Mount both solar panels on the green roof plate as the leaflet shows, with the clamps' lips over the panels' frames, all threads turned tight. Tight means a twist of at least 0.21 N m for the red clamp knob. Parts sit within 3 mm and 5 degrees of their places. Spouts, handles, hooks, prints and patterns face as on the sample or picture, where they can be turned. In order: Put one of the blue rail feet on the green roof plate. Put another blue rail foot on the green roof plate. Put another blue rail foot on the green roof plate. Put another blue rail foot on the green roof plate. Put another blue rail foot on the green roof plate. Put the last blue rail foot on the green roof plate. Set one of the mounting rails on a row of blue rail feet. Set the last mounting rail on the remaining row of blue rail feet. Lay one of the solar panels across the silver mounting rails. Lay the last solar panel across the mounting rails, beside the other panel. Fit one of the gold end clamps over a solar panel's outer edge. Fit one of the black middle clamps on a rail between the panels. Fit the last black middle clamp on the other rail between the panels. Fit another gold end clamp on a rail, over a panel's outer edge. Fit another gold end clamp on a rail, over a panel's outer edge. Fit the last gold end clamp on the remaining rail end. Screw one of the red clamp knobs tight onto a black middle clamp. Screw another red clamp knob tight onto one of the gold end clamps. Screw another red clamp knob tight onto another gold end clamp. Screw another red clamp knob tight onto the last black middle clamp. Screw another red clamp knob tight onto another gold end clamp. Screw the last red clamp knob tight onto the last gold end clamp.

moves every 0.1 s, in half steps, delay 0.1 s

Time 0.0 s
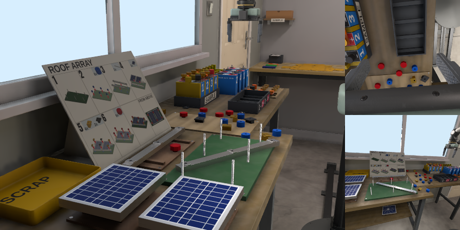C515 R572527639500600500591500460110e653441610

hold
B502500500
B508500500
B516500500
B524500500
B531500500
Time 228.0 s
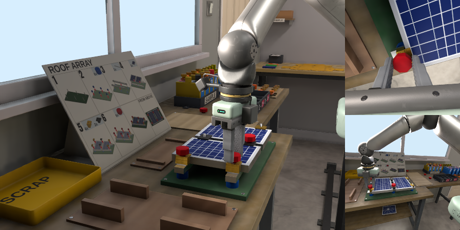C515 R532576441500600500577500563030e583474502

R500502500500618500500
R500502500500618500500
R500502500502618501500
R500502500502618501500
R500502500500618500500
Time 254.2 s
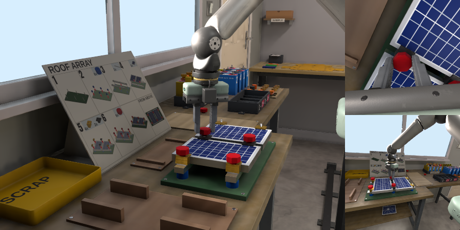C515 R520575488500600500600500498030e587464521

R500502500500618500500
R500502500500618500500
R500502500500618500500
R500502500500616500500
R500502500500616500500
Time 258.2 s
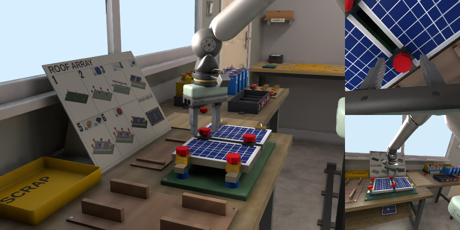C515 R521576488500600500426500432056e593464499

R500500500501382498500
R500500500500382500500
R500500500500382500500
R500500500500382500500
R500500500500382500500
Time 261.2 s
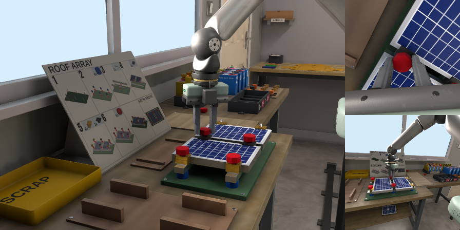C515 R520576488500600500600500501030e586464520

R502500501500618500500e509494469
R502500501500618500500
R502500501500618500500
R502500501501618498500
R502500501501618498500
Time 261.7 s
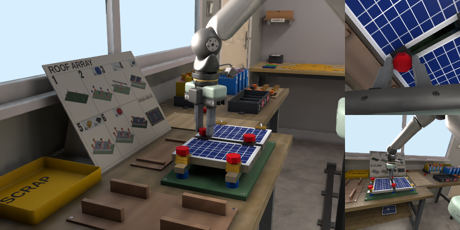C515 R520576488500600500545500410030e589463511

R502500501500618500500
R502500501500618500500
R502500501500618500500
R502500501500618500500
R502502499500618500500
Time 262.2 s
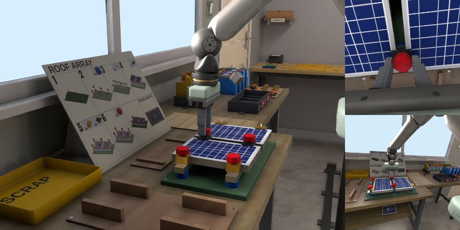C515 R520576488500600500439500421030e592464500

R502502499500618500500
R502500499500618500500
R501500498500618500500e507510469
R501500498500618500500
R501502498500618500500
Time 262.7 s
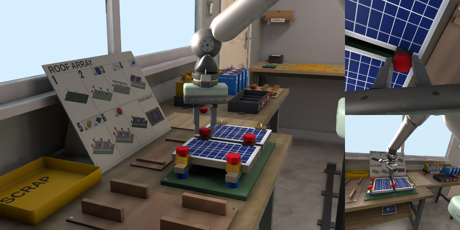C515 R520576489500600500402500521030e595467490

R501502498500618500500
R500502500500618500500
R500502500500618500500
R500500500500610500500
R500500500500568500500
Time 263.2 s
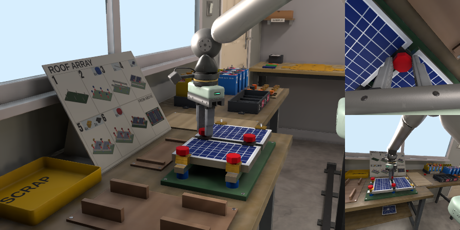C515 R521576488500600500474500597030e598471480

R500500500500524500500
hold
hold
R500500500500500500510
R500500500500500500508
hold
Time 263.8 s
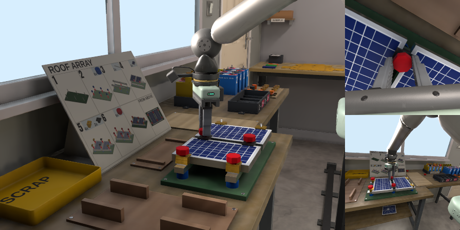C515 R521576488500600500485500599040e598472479

hold
R500500500500492500518
R500500500500450500500
R500500500500406500500
R500500500500386500500
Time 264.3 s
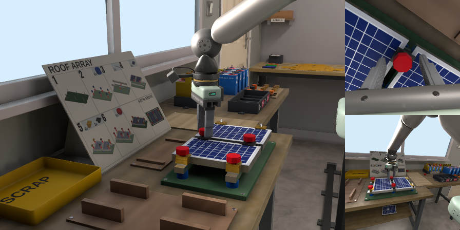C515 R520576488500600500460500592056e597470482

R500500500500382500500
R500500500500382500500
R500500500500382500500
R500500500500382500500
R500500500500382500500
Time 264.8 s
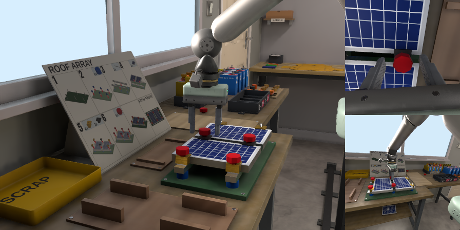C515 R520576488500600500400500504056e595466492

R499500502500382500500
R500500500501382498500e486490546
R500500500501382498500
R500500500500382500500
R500500500500382500500
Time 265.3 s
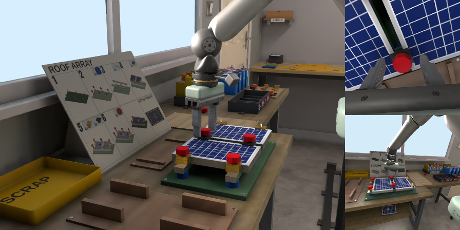C515 R520576488500600501453500412056e591463503

R500500500498382499500
R500500500500382500500
R500500500500382500500
R500500500501382498500
R499500502501382498500
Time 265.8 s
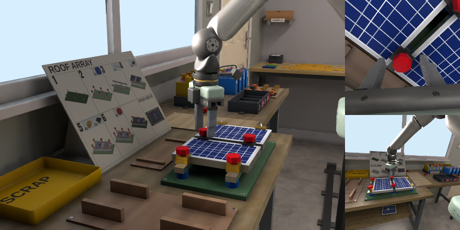C515 R520576488500600500559500419056e588463513

R500500500500382500500
R500500500500382500500
R500500500500382500500
R500500500500382500500
R502502501500382500500
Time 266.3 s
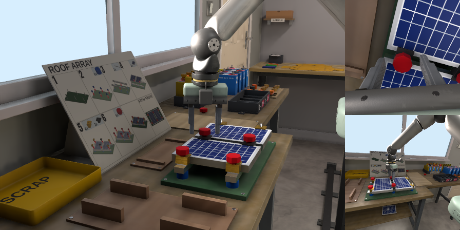C515 R520576488500600500598500519056e585465523

R500502500500382500500e487516544
R500500500500382500500
R500500500500384500500
R501500498500382500500
R500500500501390498460
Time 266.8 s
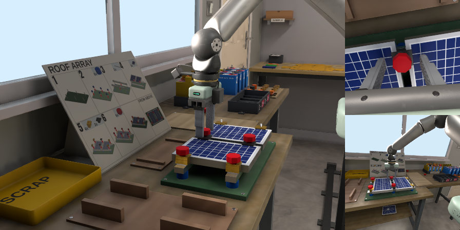C515 R520576488500600500515500599056e582469534

R499500502500432500460
R500500500498476499460
R500500500498496499490
R500500500500510500490
R500500500500552500490
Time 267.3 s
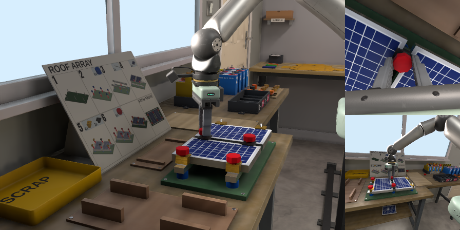C515 R520576488500600500485500599030e581471536

R500500500498594499500
R500500500500614500500
R500500500500618500500
R500500500500618500500
R500500500500618500500
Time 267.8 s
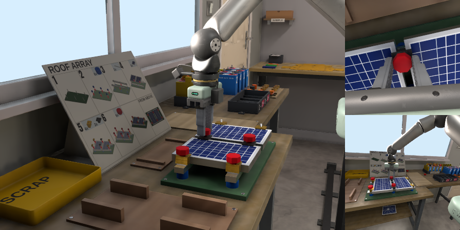C515 R520576488500600500570500572030e584466527

R500500500502618501500e510490467
R500500500502618501500
R500500500500620500500
R500500500500620500500
R500500500500618500500
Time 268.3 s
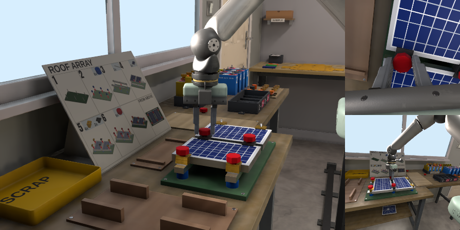C515 R520576488500600500590500457030e587464517

R500500500500618500500
R502500501500618500500
R502500501500618500500
R502500501500618500500
R502500501500618500500
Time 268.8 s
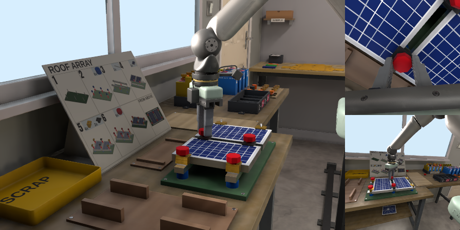C515 R520576488500600500501500400030e591463506

R502500501501618498500
R502500501501618498500
R500500500500618500500
R500500500500618500500e508506467
R500500500500618500500
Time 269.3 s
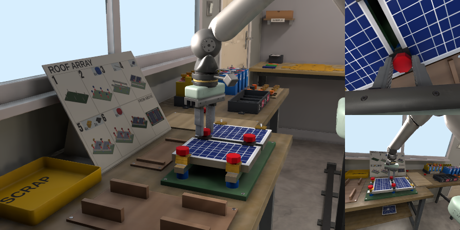C515 R520577488500600500416500446030e593465496

R500500500500618500500
R500500500500618500500
R500500500501618498500
R500500500501618498500
R500500500500618500500
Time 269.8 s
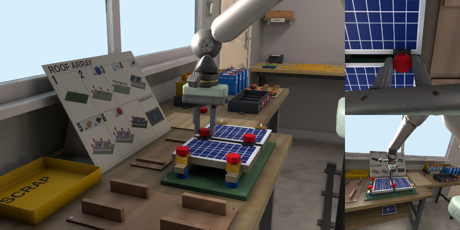C515 R520577488500600500415500552030e596468486

R500500500500618500500
R500500500500610500500
R500500500500568500500
R500500500500524500500
hold
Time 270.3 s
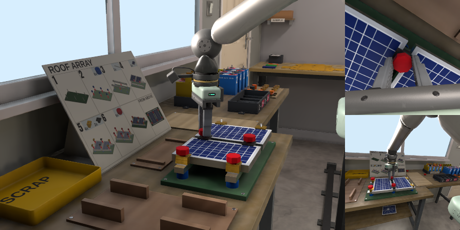C515 R520577488500600500484500599030e598472478

hold
R500500500500500500510
R500500500500500500507
R500500500500490500515
R500500500500450500500
